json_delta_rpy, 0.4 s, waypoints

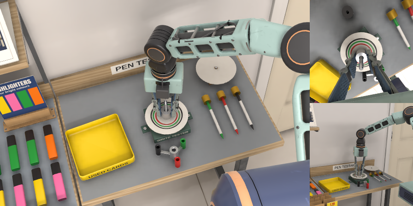R 543 169 73, 1 0 -100, -32 -95 0, 27. Base. Camera -150 302 1159, 55 -8 -83, -23 -97 -6

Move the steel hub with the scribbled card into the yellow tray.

{"arm": {"position": {"x": 0.0, "y": 0.0, "z": 6.9}, "grip": 0.14}}
